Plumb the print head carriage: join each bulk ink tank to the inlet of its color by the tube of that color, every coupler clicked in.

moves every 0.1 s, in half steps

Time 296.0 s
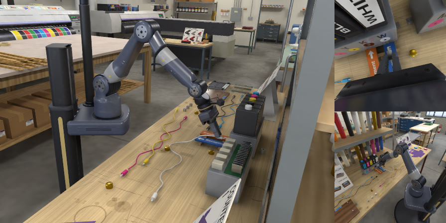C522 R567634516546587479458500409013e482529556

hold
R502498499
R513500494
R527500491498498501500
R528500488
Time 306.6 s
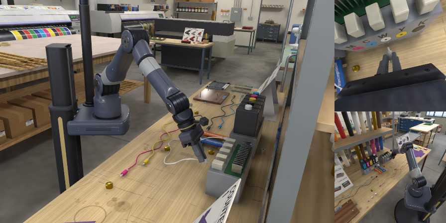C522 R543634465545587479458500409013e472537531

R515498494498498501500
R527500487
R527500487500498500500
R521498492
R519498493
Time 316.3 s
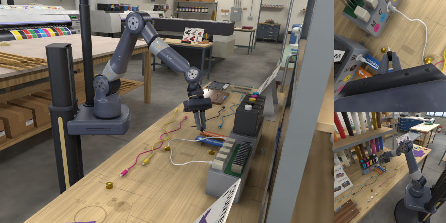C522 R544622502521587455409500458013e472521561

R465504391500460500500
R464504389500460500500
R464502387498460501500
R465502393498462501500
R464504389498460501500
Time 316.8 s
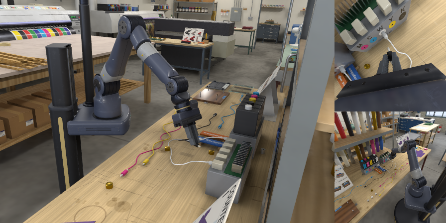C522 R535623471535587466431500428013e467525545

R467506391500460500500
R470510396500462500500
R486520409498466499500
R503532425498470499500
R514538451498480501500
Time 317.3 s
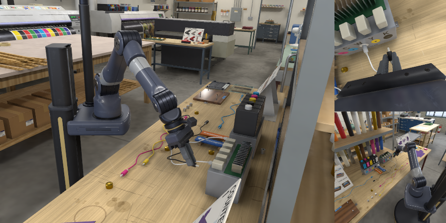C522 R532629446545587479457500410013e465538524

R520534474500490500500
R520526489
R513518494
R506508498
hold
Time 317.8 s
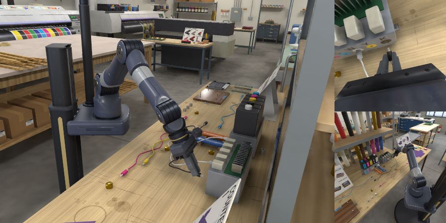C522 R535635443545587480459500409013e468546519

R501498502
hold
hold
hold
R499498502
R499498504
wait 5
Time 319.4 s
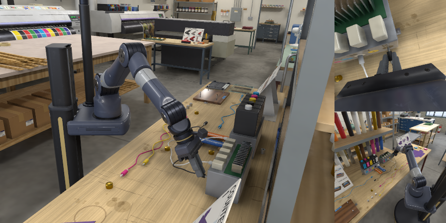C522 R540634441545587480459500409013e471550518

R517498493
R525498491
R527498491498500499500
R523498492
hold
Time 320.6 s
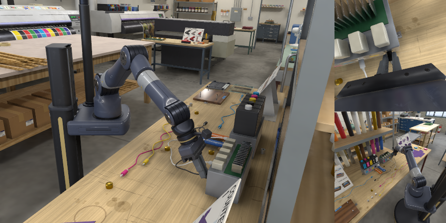C522 R542634440545587479459499409013e472551517

hold
hold
hold
hold
hold
hold
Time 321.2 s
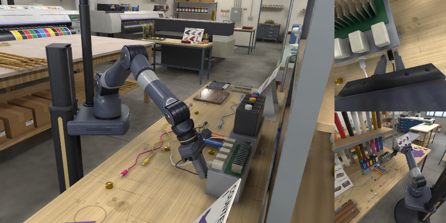C522 R542634441545587479459500409024e472551518

hold
hold
R489488505
R478478512500496500500
R466462528500488500500
R460454546500478500500
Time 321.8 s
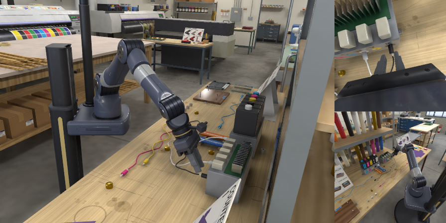C522 R537629445546587482465500406024e469546520

R471456576500470500500
R488468604500466500500
R509484620500464500500
R519496619502464499500
R526502621502464499500
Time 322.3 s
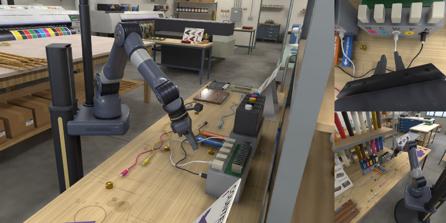C522 R537624473550587498496500400024e464531532

R528502621500464500500
R528502621500464500500
R525502619502464501500
R523502618502464501500
R526504621502462499500
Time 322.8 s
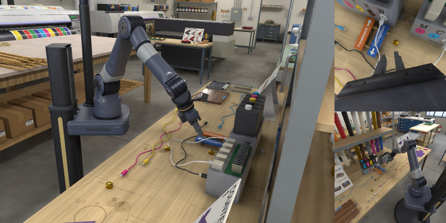C522 R544625506547587515530500405024e467525544

R525502619500464500500
R523502616500464500500
R523502618502464499500
R523502616502464499500
R523502616500464500500
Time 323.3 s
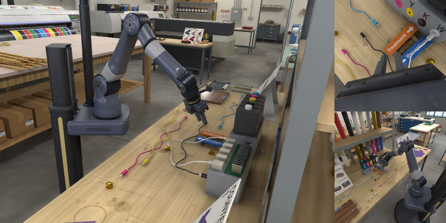C522 R550626536540587529558500419024e471522555

R522502614500466500500
R523504616502464499500
R523506610502466499500
R523516602502468499500
R520526582502472499500
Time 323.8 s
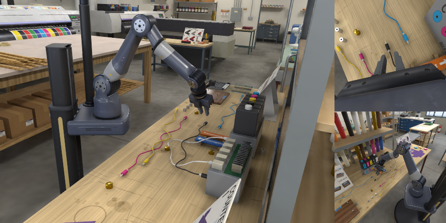C522 R556628566529587540581500441024e478524565

R517532557500480500500
R514532536500490500500
R509526518
R504520509
R501510504
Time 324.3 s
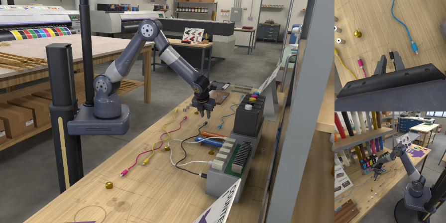C522 R560636576525587543586501449024e485528567

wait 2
R498498501
hold
R498504501
R498514501499498498500
R498524501
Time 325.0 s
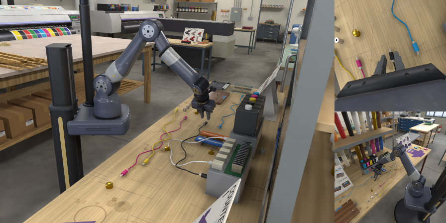C522 R560639576525587543587500450024e486529567

R498528501500498500500
R500528500
R500522500
R498516501
R498510499
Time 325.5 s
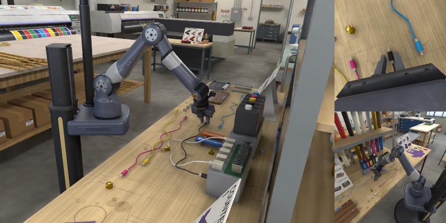C522 R560645577525587543587500451024e490532566

R498504499
hold
hold
R498498501500500500476
hold
hold
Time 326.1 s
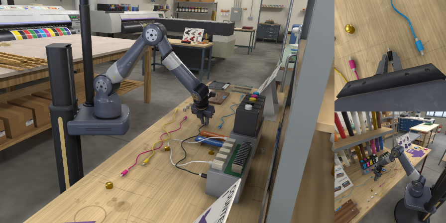C522 R560645577524587543587500451016e490533566

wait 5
R499500498
hold
hold
R498500499
hold
R498498499
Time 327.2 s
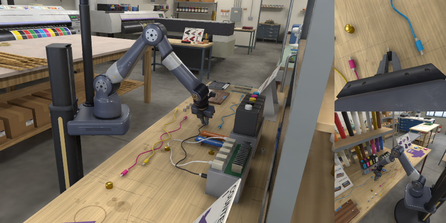C522 R560645576525587543587500451013e490533566

R499488498
R501476496500502500500
R502468493500512500500
R504464491500524500500
R506452484500538500500
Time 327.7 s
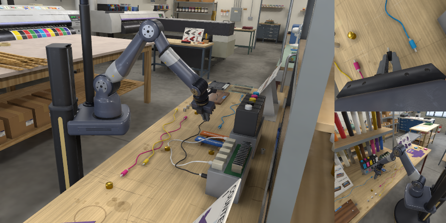C522 R561638574530587539580500439013e486529567

R507444473500548500500
R508446461500552500500
R509454448500554500500
R508470438500552500500
R506482430498552501500
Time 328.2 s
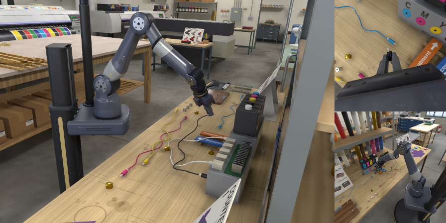C522 R564626561545587521541500409013e476522568

R505492426498554501500
R505500426500556500500
R505504426500556500500
R508506428498554501500
R510510429498554501500
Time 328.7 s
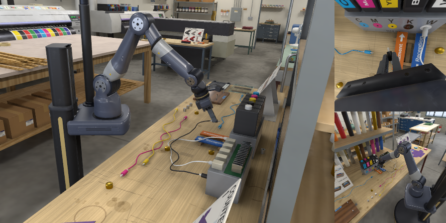C522 R566627543549587498496500400013e476522566

R513514432500552500500
R516516444500546500500
R516518460500536500500
R519520472500522500500
R522520480
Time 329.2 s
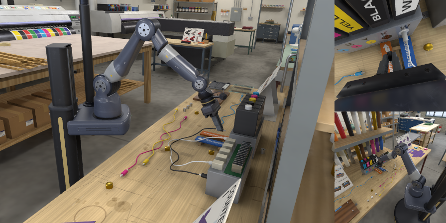C522 R571632529544587480459500409013e483527563

R517518487
R513512493
R505506497
hold
R498498501
hold
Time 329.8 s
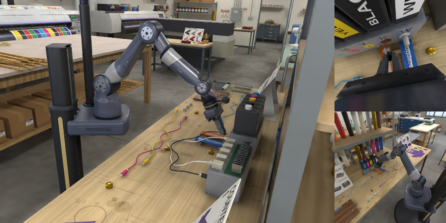C522 R574635527545587480459500409013e486531561

R500498500
R509498496499502498500
R518496491
R522496490
R518498491
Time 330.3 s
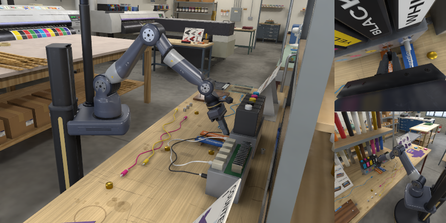C522 R578635525545587480459500409013e488532560

R516498492
R518498491
R524498488
R526498487
hold
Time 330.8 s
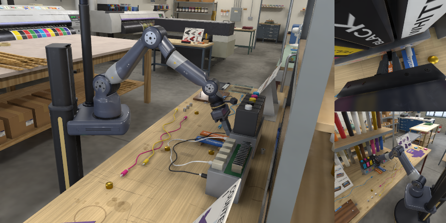C522 R581635524543588481459500409013e491536559

hold
R507496496
R498498501
R496496501
hold
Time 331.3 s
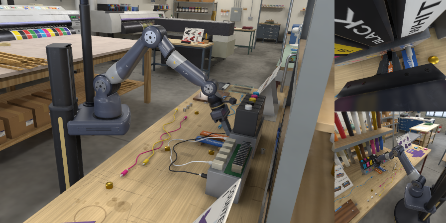C522 R581635524545587480459500409013e490535560

hold
R498496501500500500511
hold
hold
hold
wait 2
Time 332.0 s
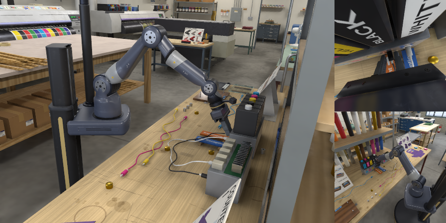C522 R581634524545587480459500409024e490535560

R488490503
R481482507499504498500
R478478510499514498500
R476476512500526500500
R470470520501540502500
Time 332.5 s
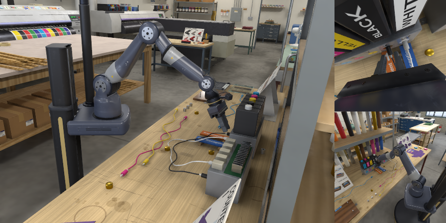C522 R577630526543587475449500414024e486530563

R469468531501548502500
R476472544498554501500
R487482551498556501500
R498492556500558500500
R507498556500558500500
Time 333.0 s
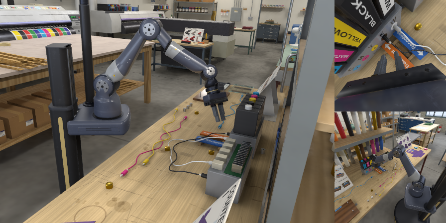C522 R572624538525587457414500449024e487528574

R510504555500556500500
R512506555500554500500
R512506555500554500500
R513508557500556500500
R513512557500556500500
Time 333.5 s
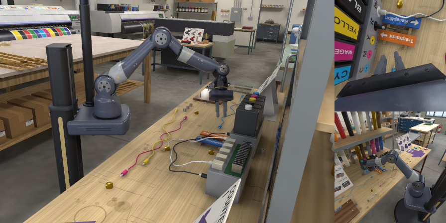C522 R575626554500587450400500500024e499540582

R510518555500554500500
R507522548500550500500
R504526538500542500500
R503526528500528500500
R503526520500512500500
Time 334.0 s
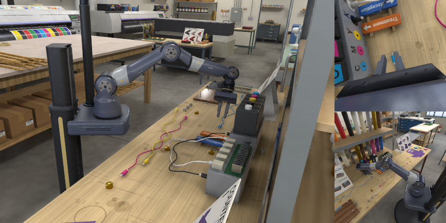C522 R578632566480587454409500540024e509556587

R501522512500504500500
R500520508
hold
hold
R498498499
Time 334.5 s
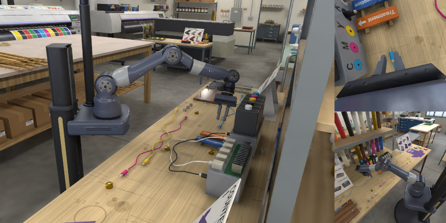C522 R578636568479587455409500542024e511559588

hold
R498500499
R498508499
R498518501
R500526500
R500528500
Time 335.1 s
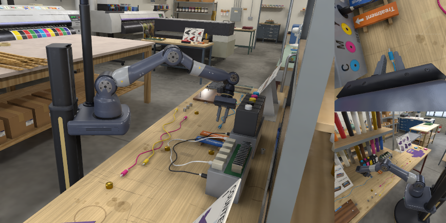C522 R578639568479587455409500542024e512560588

R498524499
R498518499
R498512501
R498506501
hold
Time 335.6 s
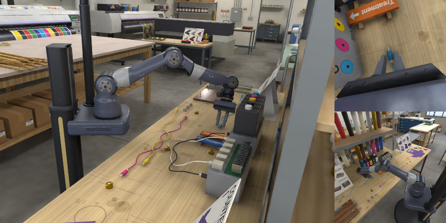C522 R578645568479587455409500542024e513562589

R499500498
R499500498500498500476
hold
hold
hold
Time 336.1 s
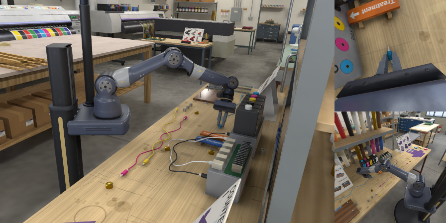C522 R578645568479587454409500541014e513563589

hold
hold
R497484497
R494468493499496498500
R493444489499484498500
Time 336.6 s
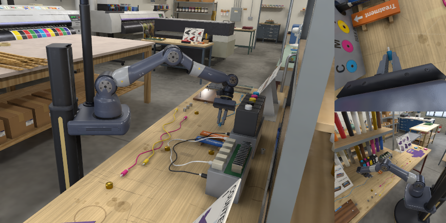C522 R578641567481587454408500538013e511560588

R491422482500472500500
R481410461500462500500
R471412437500456500500
R463442415502454501500
R458474397501454502500
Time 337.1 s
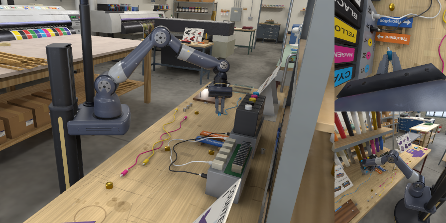C522 R571621551500587450400500500013e496537582

R454494390500454500500
R454500390499452498500
R452502391500452500500
R452504391500452500500
R452504391500452500500
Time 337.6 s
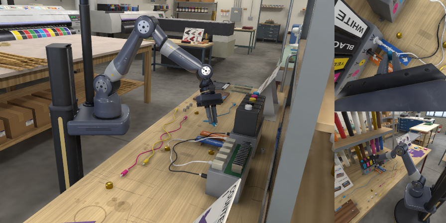C522 R559622520522587455410500456013e481525568

R453502392500454500500
R454502396500454500500
R454504398500454500500
R457506400500456500500
R460506403500458500500
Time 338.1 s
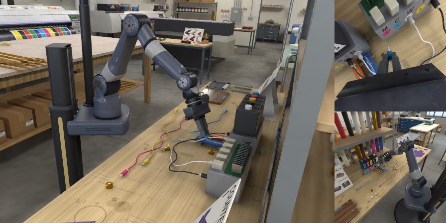C522 R547624492538587469436500423013e471523553

R471516406498458501500
R487530419498460501500
R503538441500472500500
R516536465499484498500
R519528485
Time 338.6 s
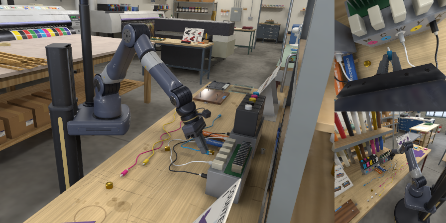C522 R547632475545587480458500409013e472532537

R516522492498498501500
R511512495
hold
hold
R499498502
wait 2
R499498502
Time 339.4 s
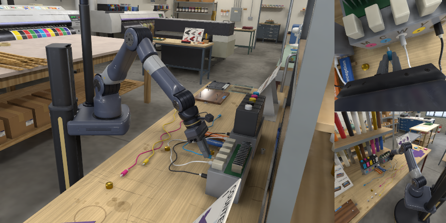C522 R549635474545587479459500409013e474535535

hold
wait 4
R512498497
R523498492
R524498489
R518496491
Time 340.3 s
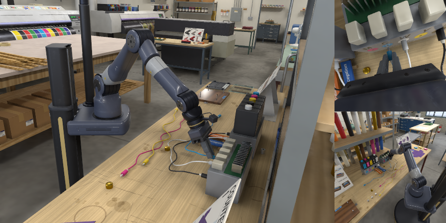C522 R553635473545587480459500409013e477537534

R517496493499498498500
R519498493
R524498489499500498500
R526498489
R522498490
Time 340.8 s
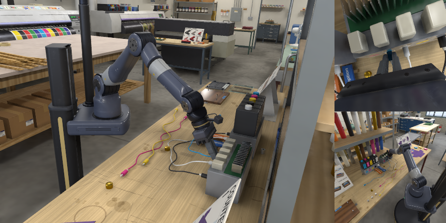C522 R556635471543588481459500409013e479540533

hold
R508498498
R499498502
R497498503
hold
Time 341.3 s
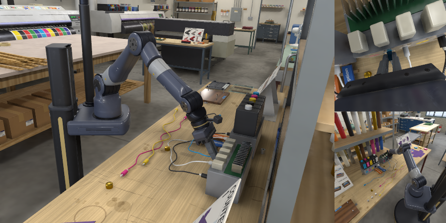C522 R556635471545587479459500409013e478539534

hold
R499498502500500500511
hold
hold
hold
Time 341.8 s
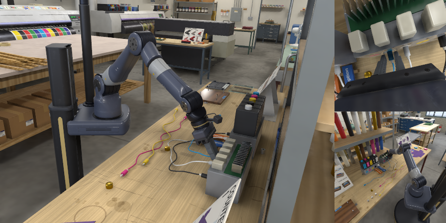C522 R556635471545587479459500409024e478539534

hold
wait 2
R489488505500498500500
R479476514500496500500
R466458534500486500500
R460448558500476500500
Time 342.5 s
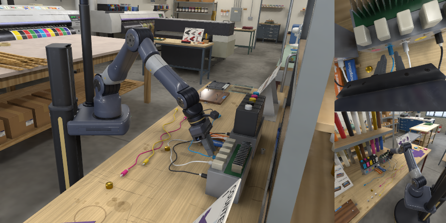C522 R552630475546587482463500407024e474534536

R476456589500470500500
R503476613500466500500
R525490626500462500500
R534498628502462499500
R538502627502462499500
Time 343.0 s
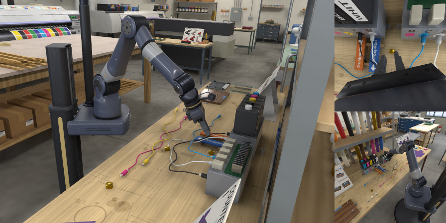C522 R553624504550587497495500400024e470524549

R537504625500464500500
R538504627500464500500
R535502625502462499500
R534502621502464499500
R535502623500464500500
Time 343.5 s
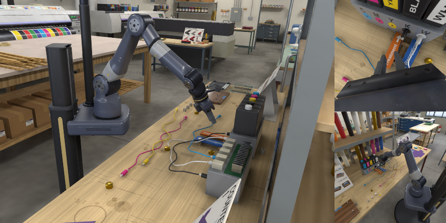C522 R563625538548587514529500404024e475523560

R535502625500462500500
R535502623502464499500
R534502621502464499500
R534502619502464499500
R534504619502464499500
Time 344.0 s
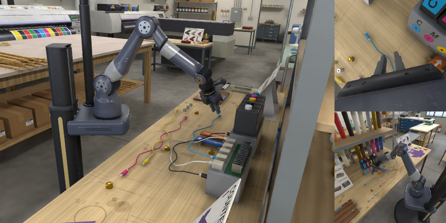C522 R573626573540587530560500420024e483526570

R534506619500464500500
R531514608500466500500
R527522594502470499500
R522530569501480498500
R518534545501486498500
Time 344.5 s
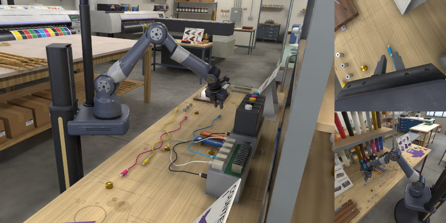C522 R581631600530587540580500440024e493534580

R512528522
R505522511
R502512506
R500502500500500500500
hold
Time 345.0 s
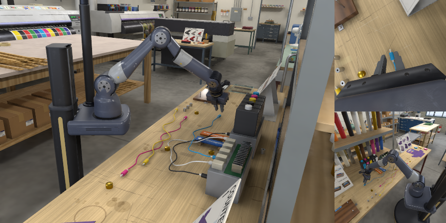C522 R583636604529587541582500443024e497538581

hold
hold
hold
R498498499
R497498497
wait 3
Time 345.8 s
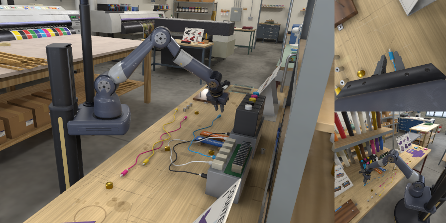C522 R583636603529587541582500443024e497538581

R498508499
R496518499
R498526501500498500500
R498526501
R498524499
